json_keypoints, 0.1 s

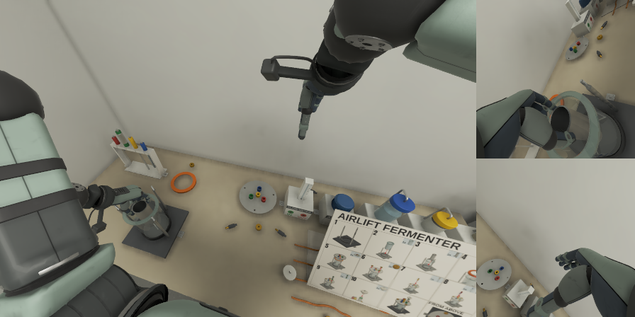R 457 -21 512, 0 0 -100, 100 0 0, 81, tips 13 -10 103, 18 89 104, 3 90 105, -11 90 102. L 305 421 180, 0 2 -100, -92 40 1, 28, tips 14 -11 105, 13 -64 105, 5 -38 53, -8 -36 47. Base. Camera 131 26 717, 66 19 -73, 28 -96 0
{"right": {"points": [457.8, -20.9, 632.0, 407.2, -21.3, 512.1, 507.8, -21.2, 511.9], "thumb": [12.5, -10.3, 103.3], "index": [17.8, 89.0, 104.3], "middle": [3.3, 89.6, 105.3], "ring": [-10.6, 89.9, 102.2]}, "left": {"points": [304.6, 418.1, 299.8, 283.1, 430.5, 180.0, 327.0, 411.5, 179.7], "thumb": [13.5, -10.6, 104.7], "index": [13.1, -64.4, 105.3], "middle": [5.2, -37.8, 53.1], "ring": [-8.4, -35.9, 46.6]}, "base": [0.0, 0.0, 0.000]}

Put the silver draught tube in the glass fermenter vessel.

{"right": {"points": [457.2, -22.3, 632.2, 406.8, -22.4, 512.3, 507.4, -22.3, 512.2]}, "left": {"points": [304.8, 417.5, 280.9, 290.4, 427.2, 161.0, 320.5, 414.2, 160.8], "thumb": [14.3, -31.6, 100.8], "index": [15.2, -43.4, 100.3], "middle": [5.2, -37.8, 53.0], "ring": [-8.3, -36.0, 46.5]}, "base": [-0.2, 0.1, 0.000]}
